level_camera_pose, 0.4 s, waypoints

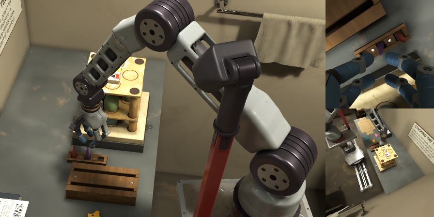R -119 1197 1039, 0 100 0, -84 0 54, 15, tips 18 -15 147, 18 16 147, -18 15 146, -18 -16 146. Base. Camera 2054, 7 70 71, 100 -9 0
R470799510500600500416500554015t500500500i500500500m500500500r500500500 B500500500

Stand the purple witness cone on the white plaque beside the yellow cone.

R470810510500600500417500556015t500499499r500501500
